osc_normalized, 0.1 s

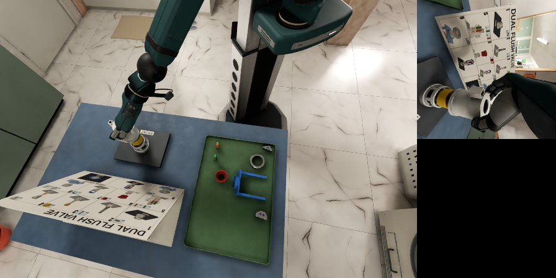R 164 -701 1043, -41 -51 -76, 77 -63 1, 52, tips 15 12 124, 21 80 125, 4 79 125. Base. Camera 562 -524 1582, -39 10 -91, 41 91 -7

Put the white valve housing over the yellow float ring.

[0.000, -0.001, -0.005, 0.000, 0.000, 0.000, 0.23, 0.000, 0.000, 0.000, 0.000, 0.000, 0.000, 0.000, 0.000, 0.000, 0.000, 0.000, 0.000]
